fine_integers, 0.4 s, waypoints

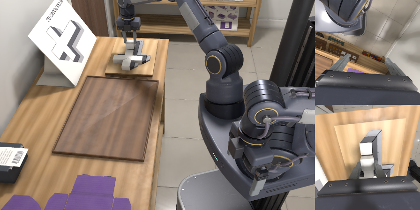R 326 -709 81, 0 0 -100, -94 35 0, 38. L 230 278 296, 0 0 -100, 0 100 0, 110. Base. Camera 534 646 930, -18 -70 -69, -97 26 -1
32615,-70942,8138,17944,-25767,-36,3821,22999,27832,29636,0,-31396,-28,11000,0,0,0

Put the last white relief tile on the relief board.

32625,-70925,5784,17941,-25763,-33,3017,22991,27806,29647,-1,-31400,-16,11000,9,-28,-1
